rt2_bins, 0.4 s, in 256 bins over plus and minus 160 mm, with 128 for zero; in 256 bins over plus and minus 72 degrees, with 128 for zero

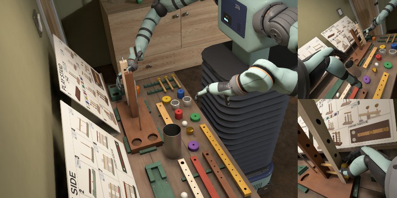R 549 -76 107, 2 89 -45, 100 -2 0, 18, tips 13 22 105, 18 52 105, 3 53 106. L 327 313 262, 2 -31 -95, -88 45 -16, 81, tips 13 10 103, 18 -89 104, 3 -90 105. Base. Camera 691 941 882, -18 -75 -64, -95 30 -9

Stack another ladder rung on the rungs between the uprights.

0 130 119 128 127 128 128 164 128 126 128 128 133 128 128 132 128 128 128 128 128 128 128 0 128 128 128 128 128 128 128 128 128 128 128 128
